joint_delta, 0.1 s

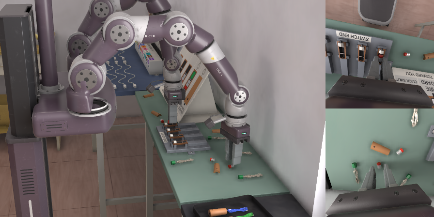R joints 6 38 39 67 0 36 -22, 507 -235 33, 0 0 -100, -28 96 0, 25. L joints -18 32 21 114 -1 13 19, 374 88 48, 0 0 -100, 0 100 0, 11. Torso joints 702. Base. Camera 34 -1517 722, 17 92 -36, 98 -18 0

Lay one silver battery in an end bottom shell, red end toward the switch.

L502507502495500496499498 B500500500
